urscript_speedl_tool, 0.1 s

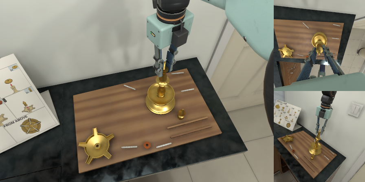R 62 433 370, -1 100 1, 84 0 54, 26. Base. Camera 657, -4 83 55, 100 5 0

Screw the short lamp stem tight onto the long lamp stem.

speedl(in_tool([0.000, 0.000, 0.000, 0.00, 0.00, 0.42]), a=5)
rq_move(185)
set_base([0.000, 0.000, 0.00])
